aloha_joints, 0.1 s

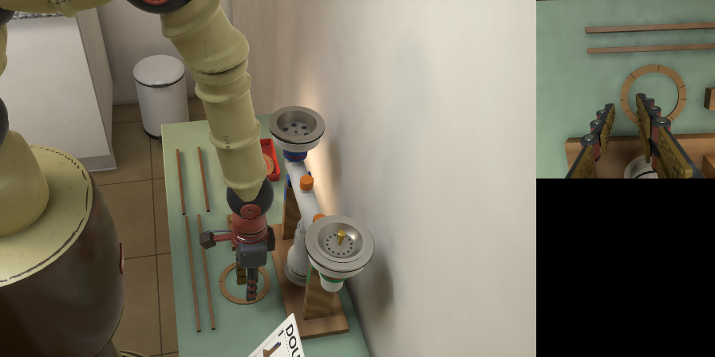R joints 8 23 51 97 0 10 -8, 452 -57 61, -1 0 -100, -1 100 0, 30. Torso joints 419. Camera 351 -675 1011, 15 69 -71, 98 -19 2
[0.138, 0.394, 0.887, 1.691, 0.003, 0.172, -0.146, 0.23, 0.419]

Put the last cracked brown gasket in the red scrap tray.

[0.137, 0.406, 0.891, 1.683, 0.003, 0.165, -0.146, 0.23, 0.419]
